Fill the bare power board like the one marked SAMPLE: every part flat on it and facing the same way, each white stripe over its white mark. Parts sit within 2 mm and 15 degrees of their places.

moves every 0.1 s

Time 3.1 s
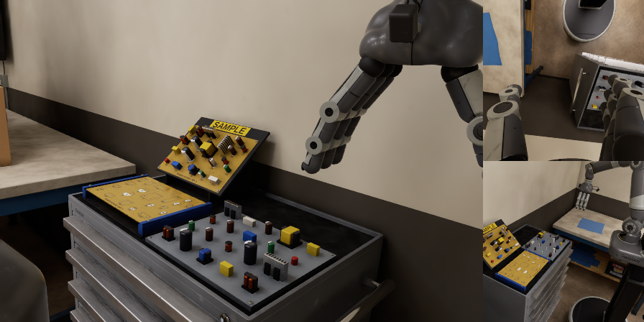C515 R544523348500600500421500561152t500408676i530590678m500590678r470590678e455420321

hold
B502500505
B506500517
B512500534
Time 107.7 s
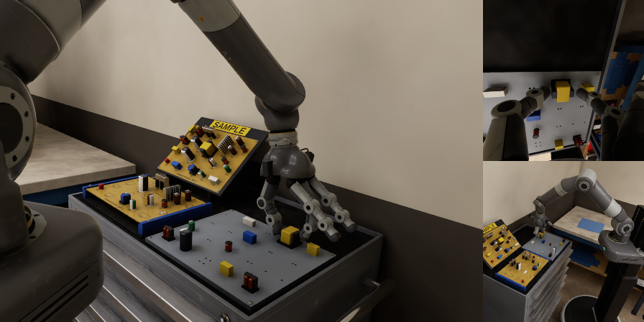C515 R531583436515598485569479431049t500463676i530625657m500535678r470625657e456454403

hold
R500500500
hold
Rt500505500m500495500
hold
Rm500495500
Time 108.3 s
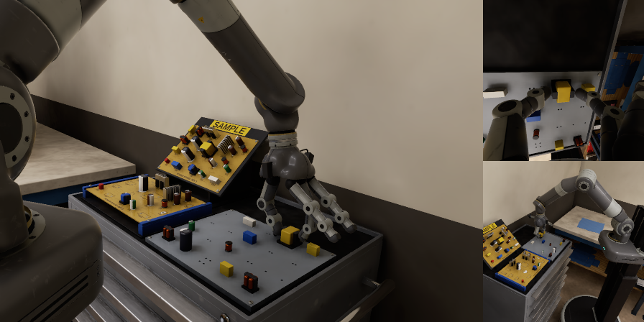C515 R531583436515598485569479431043t500465676i530625657m500532678r470625657e456454403

Rt500505500m500495500
Rt500501500m500498500
Rt500506498i500497503m500491497r500497503
Rt500510497i500493506m500484495r500493506
Rt500513496i500493506m500481493
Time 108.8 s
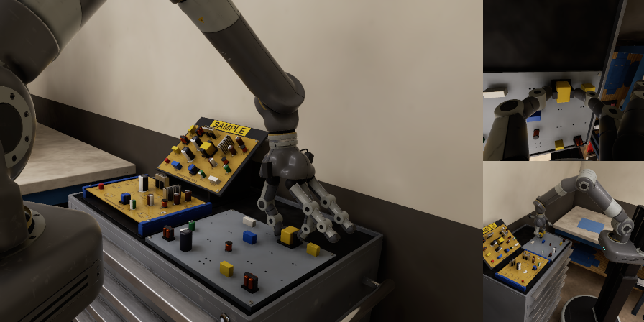C515 R531583436515598485569479431038t500468676i530622659m500529678r470622659e456454403

R500497500i500492506m500482494r500492506
R500491500i500492506m500481495r500492506
R497484501500498500500t500513497i500492506m500482495r500492506
R490475504500495500500i500492505r500492505
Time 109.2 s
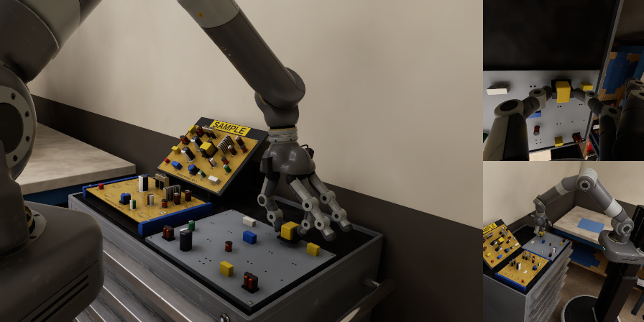C515 R530580436515598486570479432037t500468676i530613667m500528677r470613667e455452401

R481470509500490500500i500492505r500492505
R468469516500484501500i500492505r500492505
R457474522500478501500i500492505r500492505
R451483525500474501500
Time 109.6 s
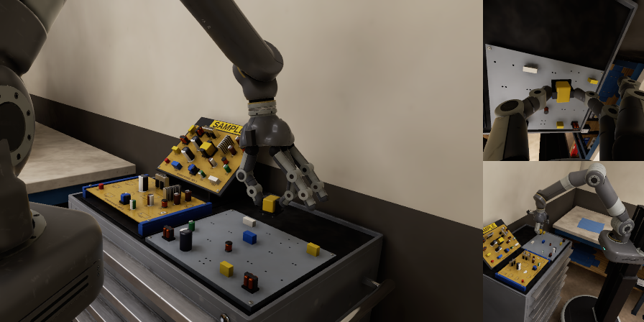C515 R517567443517598490584480450037t500468676i530603673m500528677r470603673e447442394

R447491526500473501500
R446497527500472501500
R446499528500472501500
R446500527500472502500
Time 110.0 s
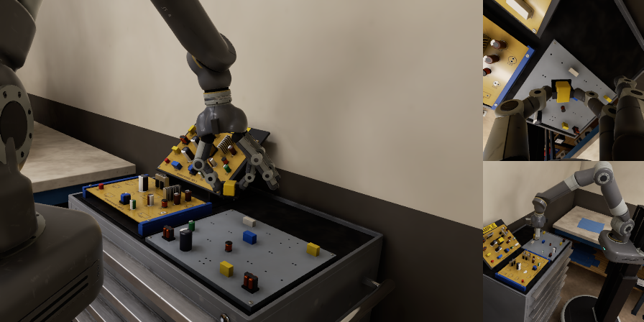C515 R494565456519598498598481490037t500468676i530600675m500528677r470600675e439438390

R446499527500472502500
R446499527500473502500
R446500527500473501500
R447500527500472501500
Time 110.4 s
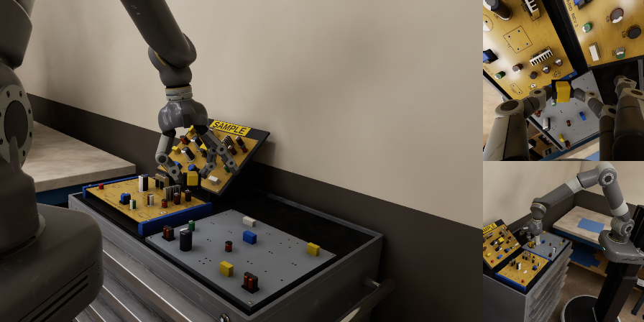C515 R471565469516599505593483531037t500468676i530600675m500528677r470600675e434438390

R448501526500473502500
R453503524500476502500
R461509520500479501500
R472517514500485501500
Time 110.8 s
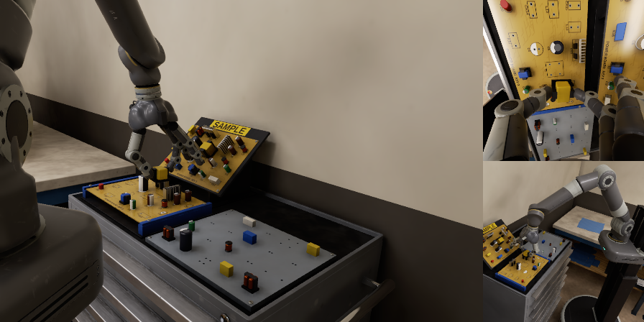C515 R450567481512599510575485564037t500468676i530600675m500528677r470600675e431442394

R484521508500492501500
R494519504500497501500
R499513501
R500506499501500500500
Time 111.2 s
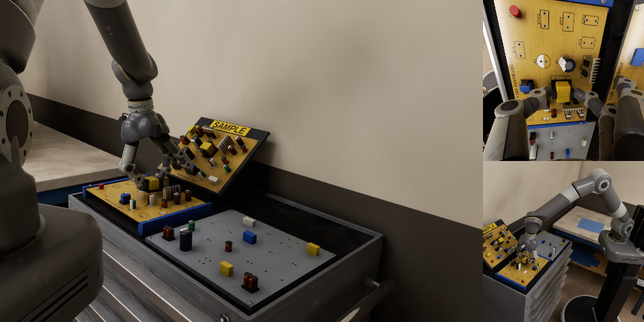C515 R446575484510599510570486570037t500468676i530600675m500528677r470600675e430446399

hold
hold
R501499500
hold
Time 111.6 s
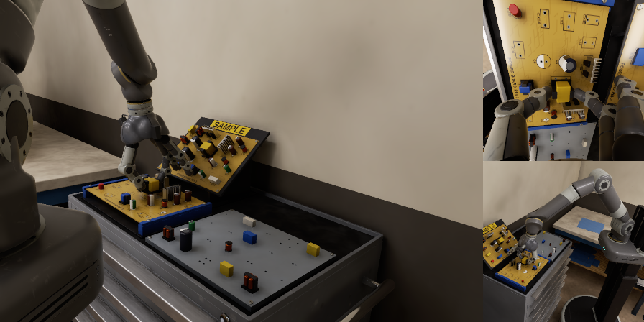C515 R446575483510599511570485570037t500468676i530600675m500528677r470600675e430446399

Rt500513496i500503498r500503498
Ri500508495r500508495
hold
Ri500508495r500508495
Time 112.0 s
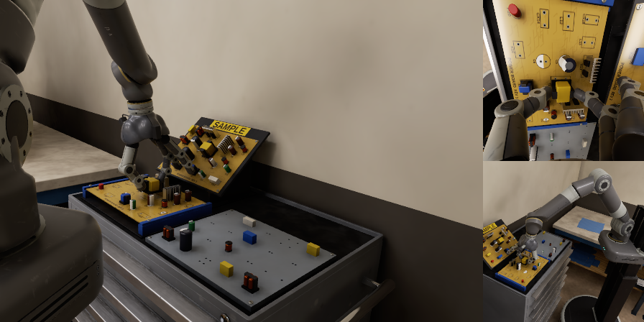C515 R446575483510599511570485570037t500468676i530606671m500528677r470606671e430446399

Ri500508495r500508495
Ri500508495r500508495
Ri500507495r500507495
Ri500506495r500507495
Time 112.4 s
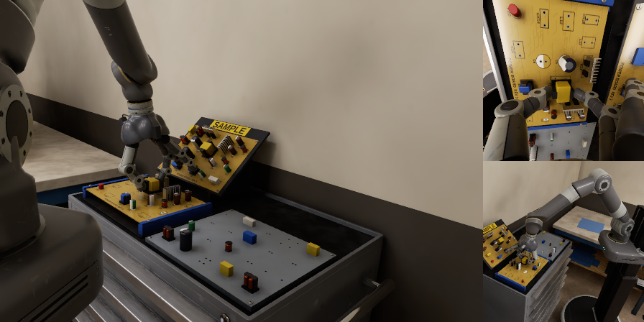C515 R446575483510599511570485570037t500468676i530615665m500528677r470615665e430446399

hold
hold
Ri500507494r500503497
Ri500507494
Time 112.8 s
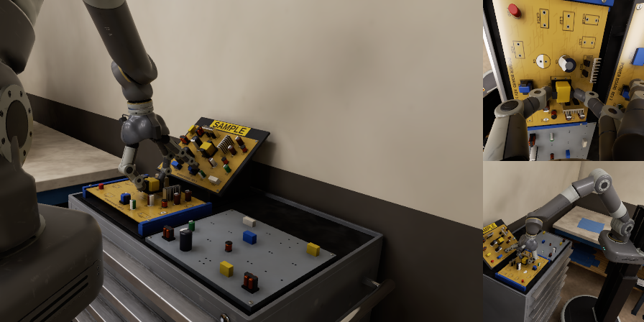C515 R446575483510599511570485570037t500468676i530620661m500528677r470620661e430446399

Rr500503497
Ri500504497r500506495
hold
hold
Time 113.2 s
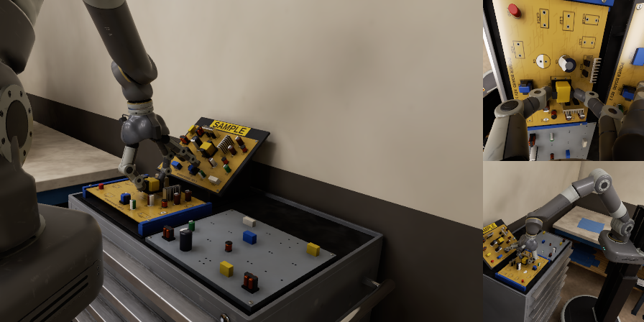C515 R446575483510599511570485570037t500468676i530627655m500528677r470626655e430446399

hold
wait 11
R500501500
R499502500
R499503500500500499500
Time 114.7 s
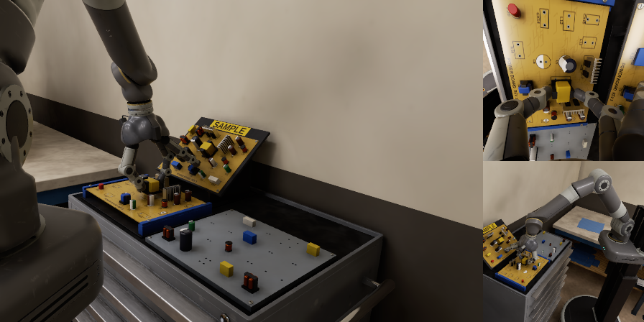C515 R446576484511599511570485570037t500468676i530627655m500528677r470627655e430446399

R500504500
R500504500
R500504500
R500504500
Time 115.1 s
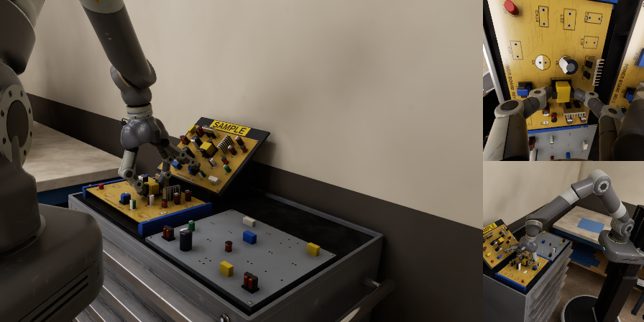C515 R446578484511599511570485570037t500468676i530627655m500528677r470627655e429447400

R500504500
R500503500
hold
hold
Rt500507498m500491498
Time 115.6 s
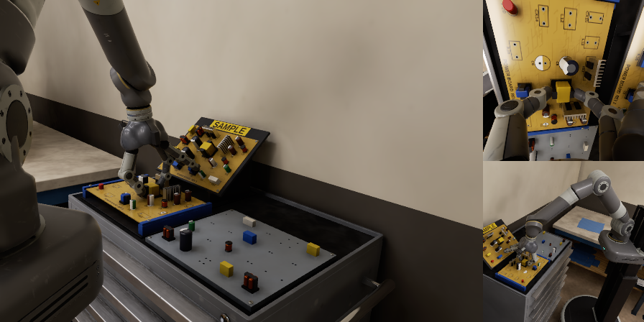C515 R446579484511599511570484570037t500468676i530627655m500528677r470627655e429448400

Rt500499500m500499500
Rt500498500m500501500
Rt500497500m500503500
Rt500497500m500504500
Rt500497500
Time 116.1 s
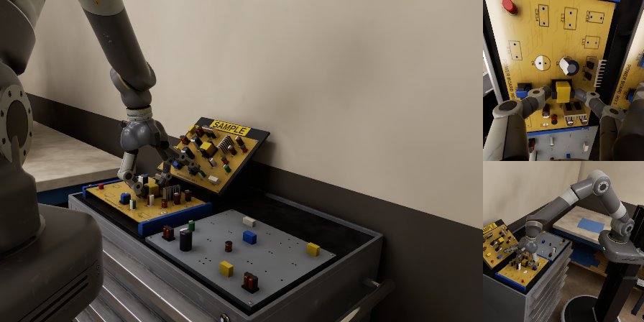C515 R446579484511599511570484570043t500465676i530627655m500531678r470627655e429448400

Rm500503500
Ri500499501r500499501
R500497499
R501491499m500501500
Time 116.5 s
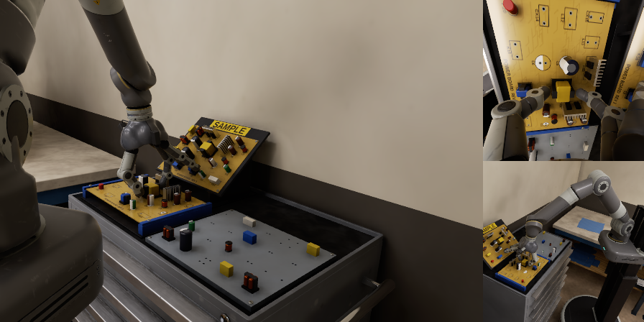C515 R446578483511599511570485570048t500463676i530626656m500534678r470626656e429448400

R504483498500498500500i500499501r500499501
R510476495500495500500
R520475489500491501500
R531477483499486501500
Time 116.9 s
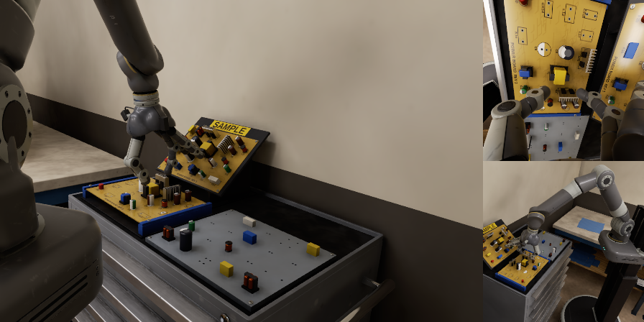C515 R452568480510599512562485577048t500463676i530625657m500535678r470625657e433442394

R542484477499482501500
R548492474499479501500
R551498472498477500500
R552500471498477500500
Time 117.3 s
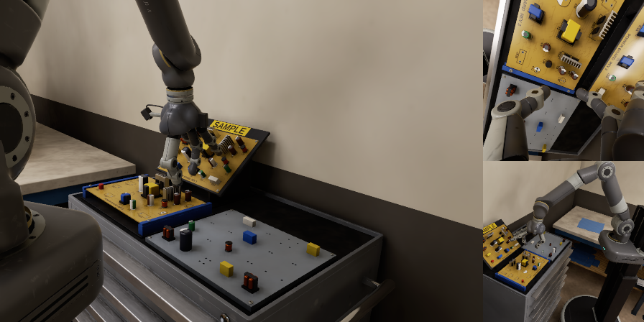C515 R472565467505599513533486593048t500463676i530625657m500535678r470625657e447435385

R552500472498477501500
R552500471498477501500
R552500471498477500500
R551500471499476500500
